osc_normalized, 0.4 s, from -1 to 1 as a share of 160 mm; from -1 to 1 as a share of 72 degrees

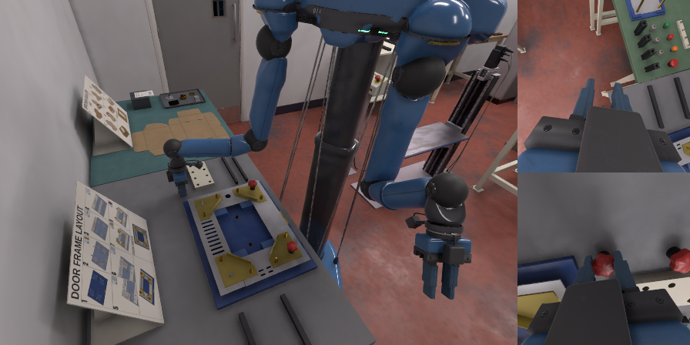R 352 -466 27, 0 0 -100, -50 -86 0, 33. L 395 446 285, 48 33 -81, 57 -82 0, 30. Base. Camera 874 281 861, -64 -43 -64, -58 81 3

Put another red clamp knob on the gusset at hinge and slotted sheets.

[0.021, 0.040, 0.386, 0.000, 0.000, 0.000, 0.51, 0.000, 0.000, 0.000, 0.000, 0.000, 0.000, 0.35, 0.000, 0.000, 0.000]
